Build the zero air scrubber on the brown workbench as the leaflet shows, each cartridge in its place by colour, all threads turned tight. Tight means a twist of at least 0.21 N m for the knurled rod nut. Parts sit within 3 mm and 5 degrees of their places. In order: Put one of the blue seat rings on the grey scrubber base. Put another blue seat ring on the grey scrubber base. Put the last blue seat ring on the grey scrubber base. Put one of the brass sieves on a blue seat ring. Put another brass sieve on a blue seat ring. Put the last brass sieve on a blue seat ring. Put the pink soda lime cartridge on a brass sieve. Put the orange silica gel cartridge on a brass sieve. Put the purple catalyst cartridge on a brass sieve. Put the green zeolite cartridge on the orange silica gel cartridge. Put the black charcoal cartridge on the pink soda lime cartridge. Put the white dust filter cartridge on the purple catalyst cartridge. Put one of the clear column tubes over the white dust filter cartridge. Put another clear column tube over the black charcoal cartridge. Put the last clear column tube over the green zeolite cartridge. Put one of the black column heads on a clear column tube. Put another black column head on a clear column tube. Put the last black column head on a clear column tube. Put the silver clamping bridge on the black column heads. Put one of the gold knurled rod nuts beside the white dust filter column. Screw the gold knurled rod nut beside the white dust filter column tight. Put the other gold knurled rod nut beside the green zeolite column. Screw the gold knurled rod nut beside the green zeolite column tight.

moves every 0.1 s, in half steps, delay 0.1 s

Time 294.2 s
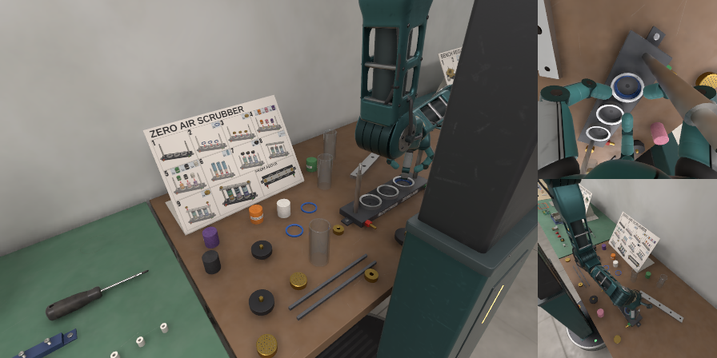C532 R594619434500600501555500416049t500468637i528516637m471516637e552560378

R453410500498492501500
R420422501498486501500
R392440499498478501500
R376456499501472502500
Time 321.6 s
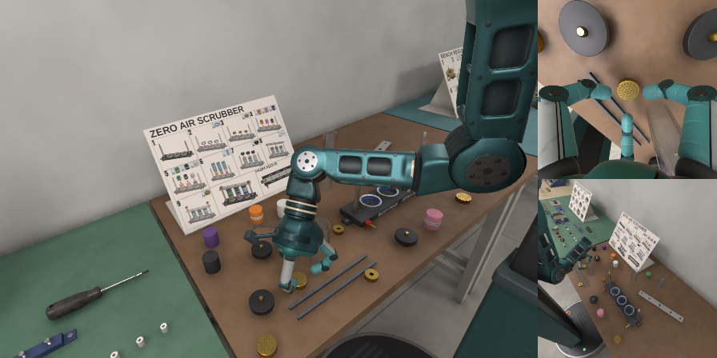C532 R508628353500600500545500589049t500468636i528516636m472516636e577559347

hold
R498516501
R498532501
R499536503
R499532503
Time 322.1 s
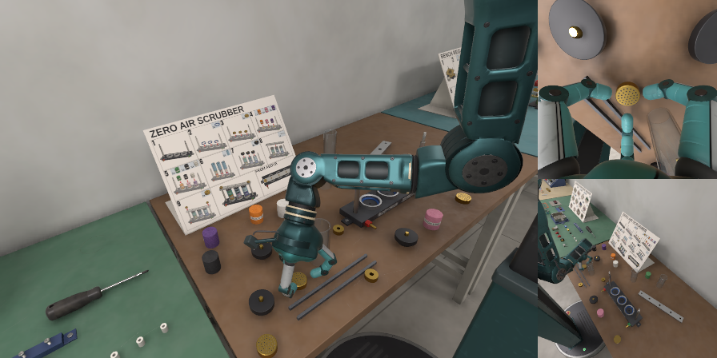C532 R507634353500600500545500589049t500468636i528516636m472516636e576560348

R500520500
hold
hold
hold
Rt500504500i495497500m505497500
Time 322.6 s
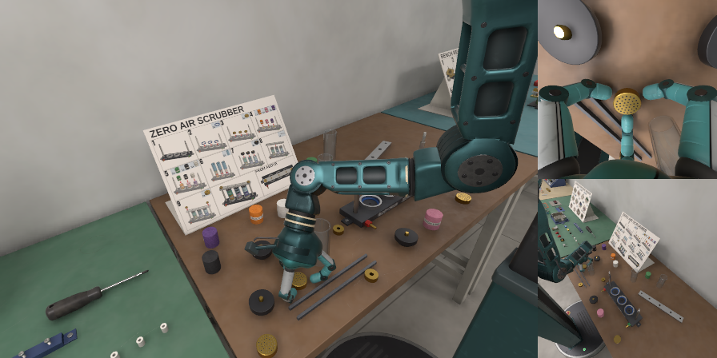C532 R507636353500600500545500589049t500468636i528516636m472516636e575560348

hold
hold
Rt500504500i496498500m504498500
Rt500505500i496498500m504498500
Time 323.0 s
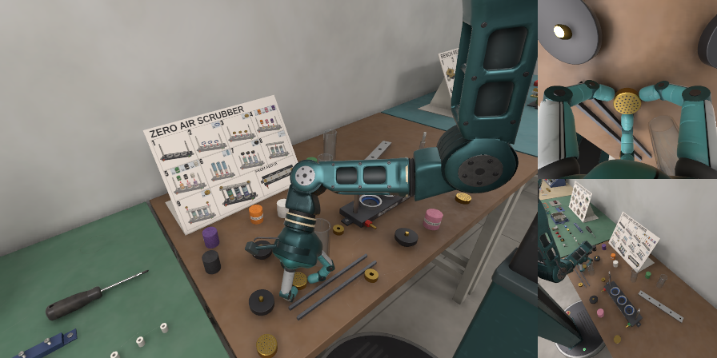C532 R507636353500600500545500589038t500472636i523513636m477513636e575560348

Rt500505500i496498500m504498500
Rt500499500i499500500m501500500
Rt500502498i495497497m505497497
Rt500506496i490494494m510494494
Rt500509495i487493492m513493492
hold
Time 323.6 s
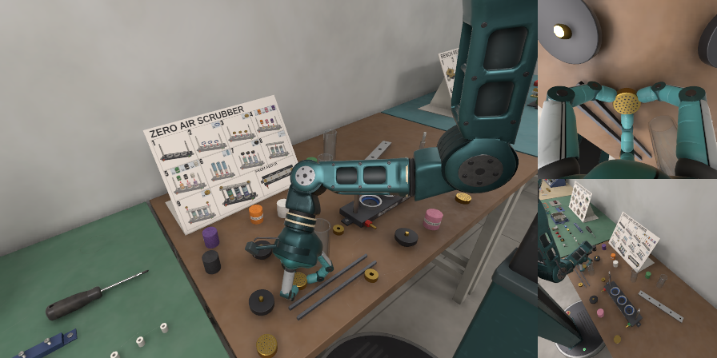C532 R507636353500600500545500589032t500475636i521512636m479512636e575560348

hold
R500486500
R500472500
R500458500
R501444502
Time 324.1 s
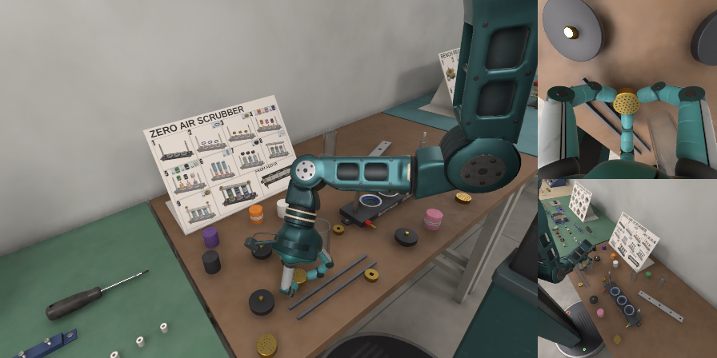C532 R507632353500600500545500589032t500475636i521512636m479512636e576559347

R500422504500502500500
R504402512500506500500
R516398535500520500500
R527404561499534498500
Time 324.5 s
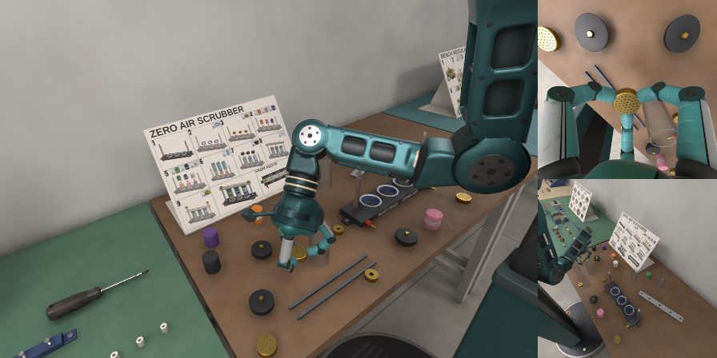C532 R508614355499600500549500587032t500475636i521512636m479512636e578559346

R534414579499546498500
R538426591501554497500
R541438593501558497500
R542448591502556499500
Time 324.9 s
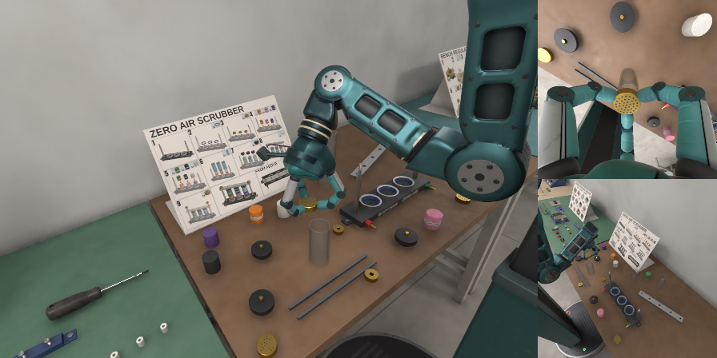C532 R517594375499600499580501560032t500475636i521512636m479512636e574559341

R542458577502552499500
R542468564501548497500
R549476560501550497500
R558480560502554499500
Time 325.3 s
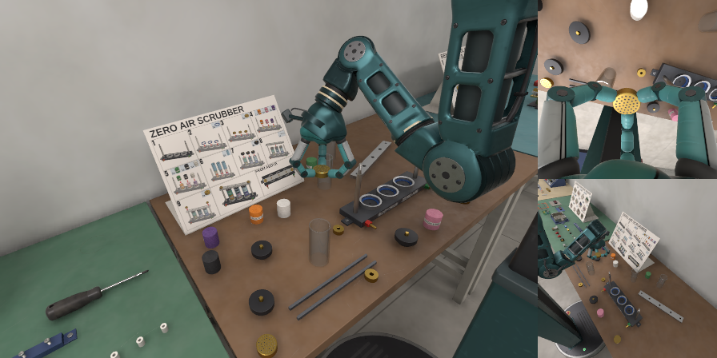C532 R526587389499600499595501531032t500475636i521512636m479512636e569560342

R568486562502558499500
R578494561501558497500
R594504560501554497500
R603518557501550497500
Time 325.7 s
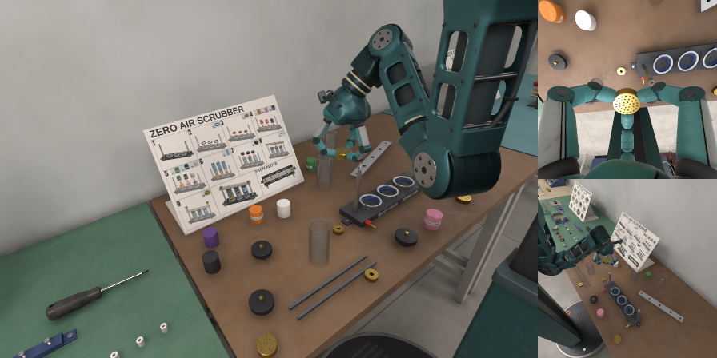C532 R541585402499600500599501489032t500475636i521512636m479512636e565560343

R596538552502544499500
R580560542502536499500
R555588528501526497500
R533608517501516497500
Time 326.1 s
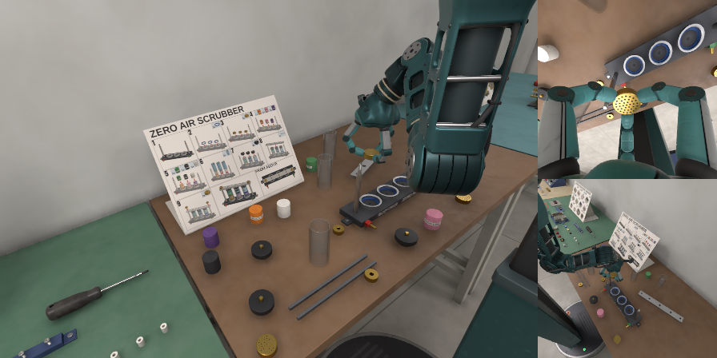C532 R561595412499600500591501460032t500475636i521512636m479512636e562560345

R514616506501508497500
R504614503
R500588500
R500558500
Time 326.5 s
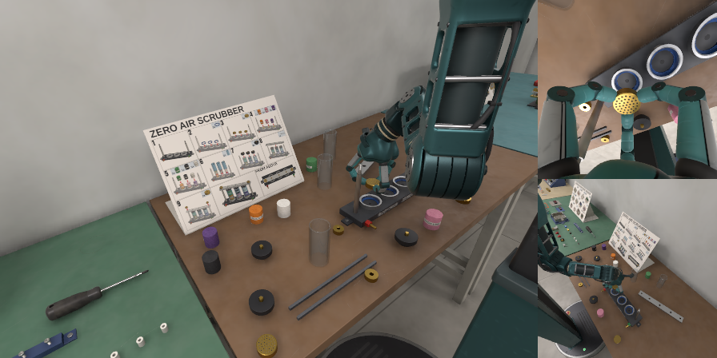C532 R563619413500600499589500455032t500475636i521512636m479512636e561560342

R500530500
hold
hold
hold
Ri489492492m511492492
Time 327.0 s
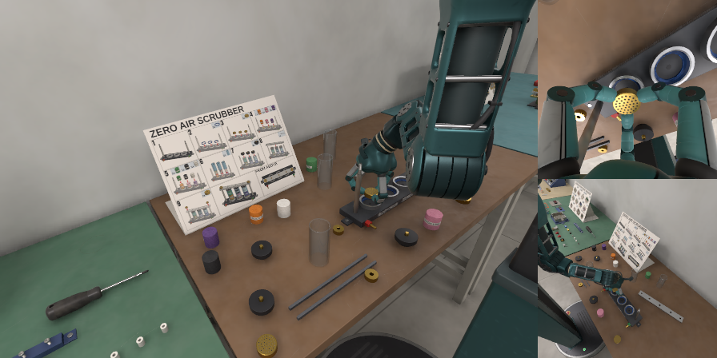C532 R563624413500600500589500455032t500475636i521512636m479512636e561560342

Ri489492492m511492492
Ri489492492m511492492
Ri489492492m511492492
Ri489492492m511492492
Ri489492492m511492492
R500502500i489492492m511492492
R500510500i489492492m511492492
R500518500i489492492m511492492
R500520500i489492492m511492492
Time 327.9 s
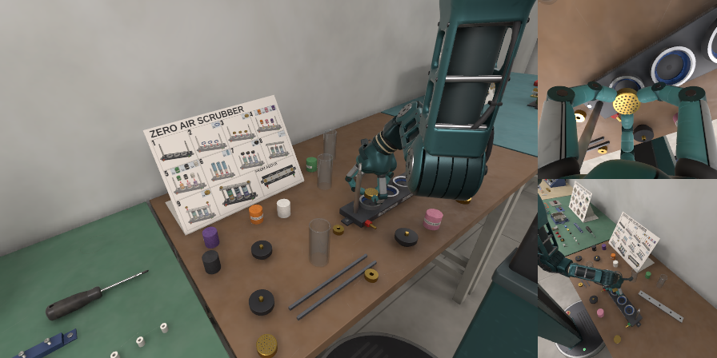C532 R563625413500600500589500455032t500475636i521512636m479512636e561560342

R500516500i489492492m511492492
Ri489492492m511492492
Ri489492492m511492492
Ri489492492m511492492
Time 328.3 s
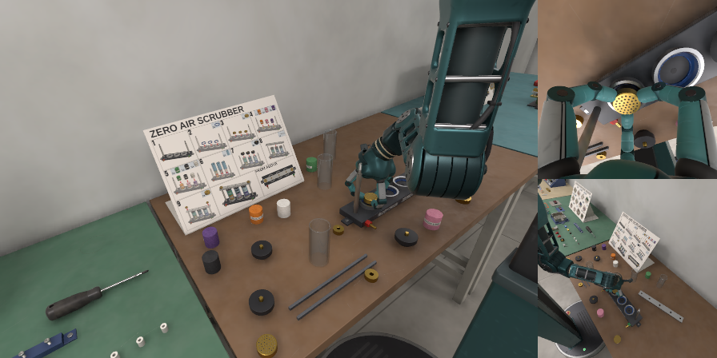C532 R563628413500600500589500455032t500475636i521512636m479512636e561560343

Ri489492492m511492492
R500500500t500506497i491494495m509494495
Rt500502499i497498498m503498498
Rt500499500i501500500m499500500
Rt500498500i501501500m499501500
Rt500498500i502501500m498501500
Rt500498500i502501500m498501500
Rt500496500i505503500m495503500
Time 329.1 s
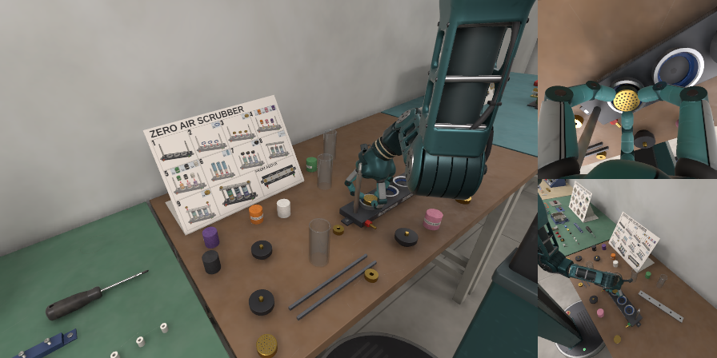C532 R563628413500600500589500455035t500473636i522513636m478513636e561560343

hold
hold
hold
hold
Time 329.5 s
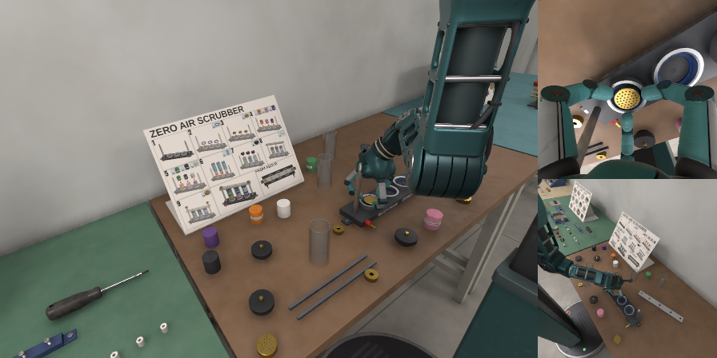C532 R563628413500600500589500455046t500469636i527516636m473516636e561560343

hold
R500488500t500499500i501501500m499501500
R500474500
R500460500
R500446500
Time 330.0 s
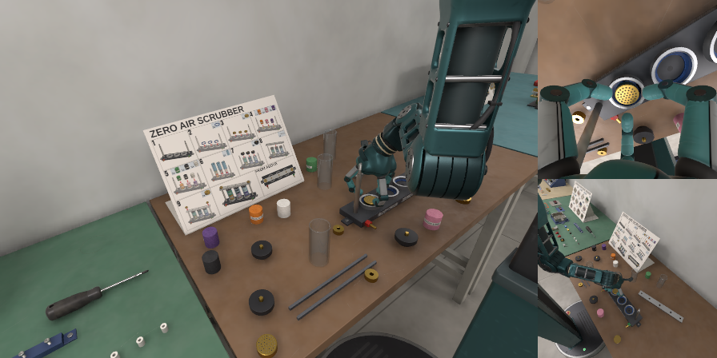C532 R563624413500600500589500455047t500468636i528516636m472516636e561560342

R500420500
R499396498
R491388496500496500500
R478392491498490501500
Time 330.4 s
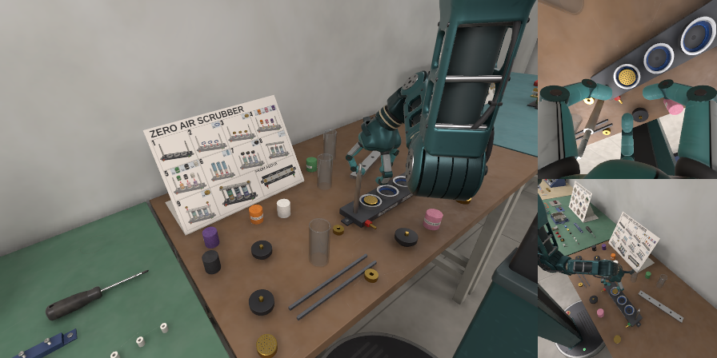C532 R563602413500600501590500456048t500468636i528516636m472516636e561560343

R457414482498480501500
R437440474498470501500
R414468463498458501500
R398490455500448500500
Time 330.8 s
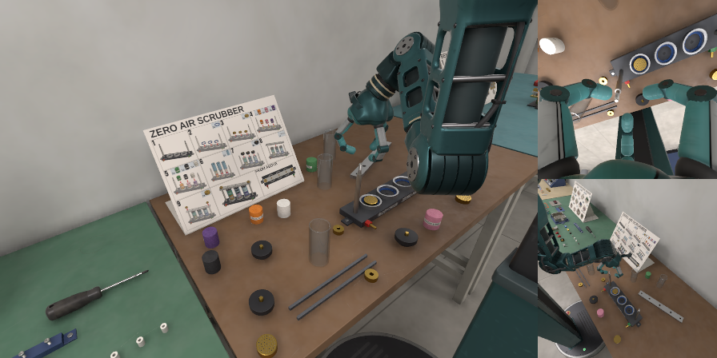C532 R552588408500600501596500472048t500468636i528516636m472516636e562560344

R392504452498444501500
R389510451498444501500
R390516444499444503500
R393522436499444503500
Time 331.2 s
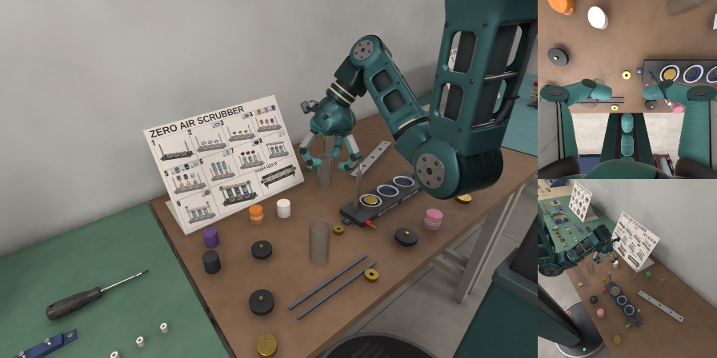C532 R529589397502600501599498513048t500468636i528516636m472516636e566560344

R399530426497444504500
R408536417497446504500
R421542408499450503500
R433546400499450503500
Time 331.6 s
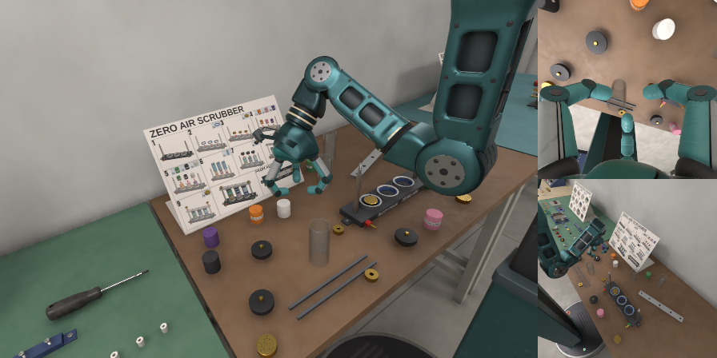C532 R508596381501600501586499552048t500468636i528516636m472516636e568560347

R448552394497452504500
R458556391497454504500
R468558389496454502500
R476560388498456501500
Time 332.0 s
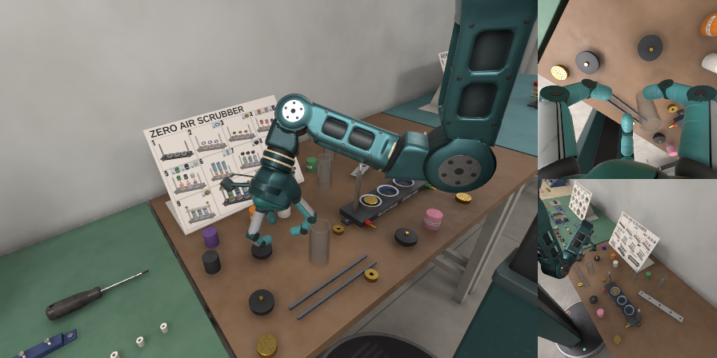C532 R497607358501600501562499578048t500468636i528516636m472516636e569560349

R480562387499458503500
R481562388496460502500
R484558394496464502500
R486552402496468502500
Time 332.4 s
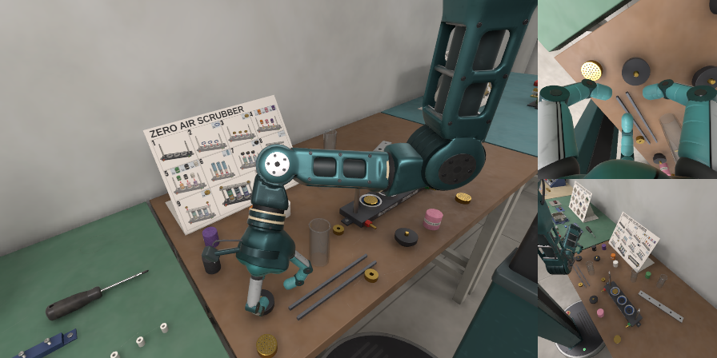C532 R492622331501600501533499595048t500468636i528516636m472516636e564560352

R488540425496476502500
R492528450498486501500
R496514475498494501500
hold
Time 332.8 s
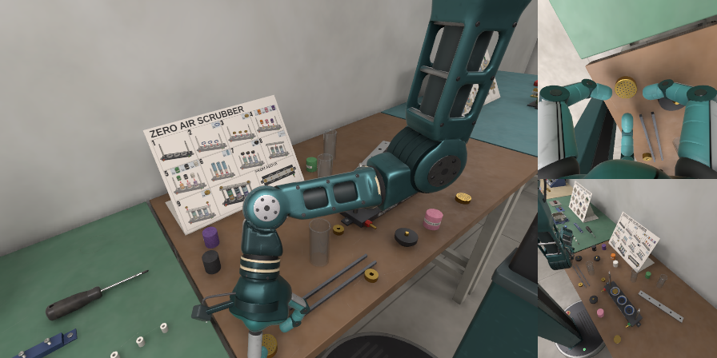C532 R491628319500600501521499598048t500468636i528516636m472516636e558560351

hold
hold
hold
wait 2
R500518500
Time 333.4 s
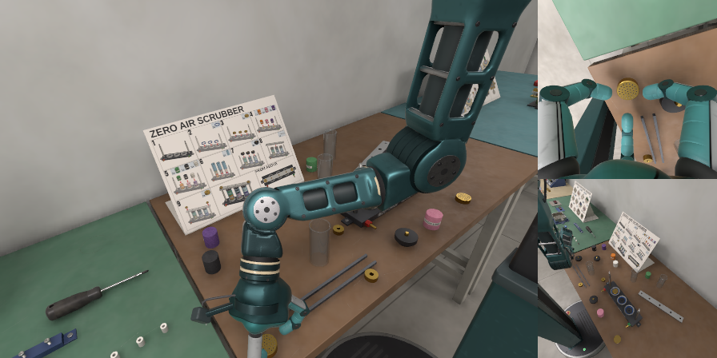C532 R491628319500600500521500598048t500468636i528516636m472516636e558560351

R499534503
R498536501
R498532501
R500518500
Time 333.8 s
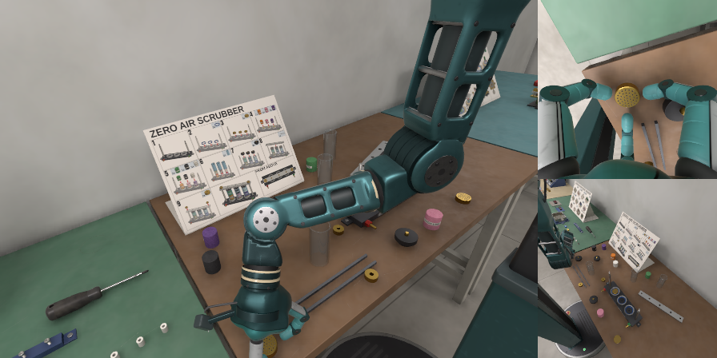C532 R490635319500600500521500598048t500468636i528516636m472516636e556560350

hold
R500500500
hold
R500500500t500502500i498499500m502499500
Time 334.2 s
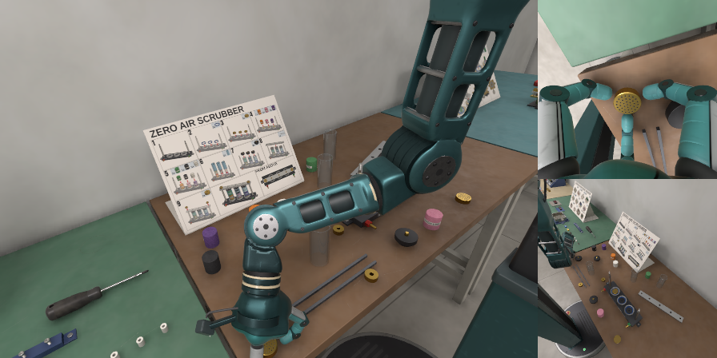C532 R490636319500600500521500598048t500468636i528516636m472516636e556560350

Rt500504500i496497500m504498500
Rm504498500
Rt500505500i496498500m504498500
Rt500505500i496498500m504498500
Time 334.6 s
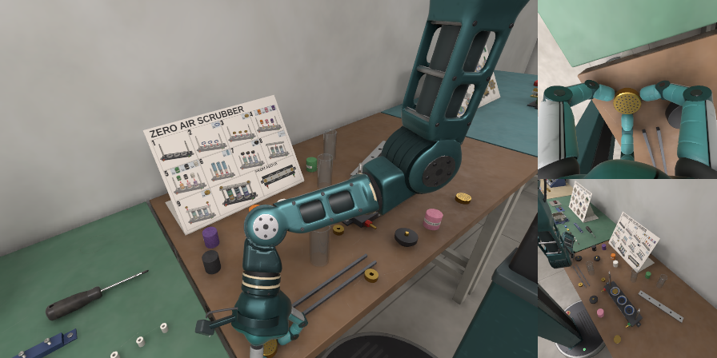C532 R490636319500600500521500598040t500472636i524514636m475514636e556560350

Ri496498500m504498500
Rt500503500i496498500m504498500
Rt500499500i498499499m502499499
Rt500503497i493496495m507496495
Rt500507495i488493492m511493492
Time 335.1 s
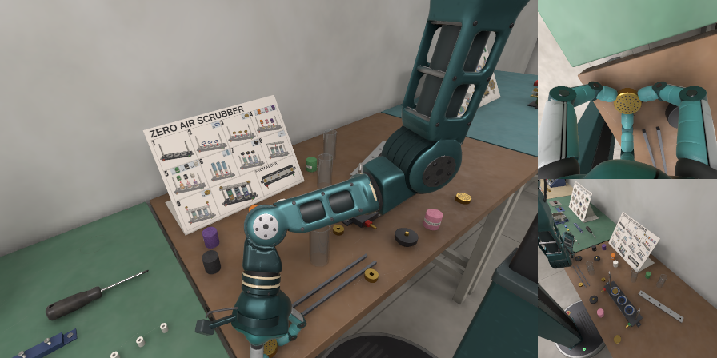C532 R490636319500600500521500598034t500475637i522513637m478512637e556560350

Rt500509495i487493492m512493492
Rt500505498i492495496m508495496
hold
hold
R500486500i492495495
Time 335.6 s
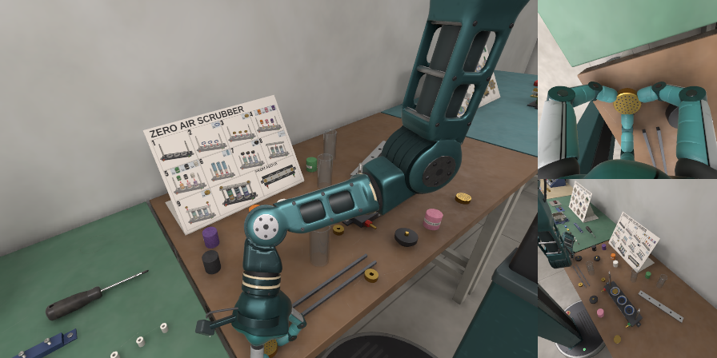C532 R490636319500600500521500598032t500476636i521512636m479512636e556560350

R500472500
R501460502
R501452506
R508440529500508500500t500505497i491494495m508495495
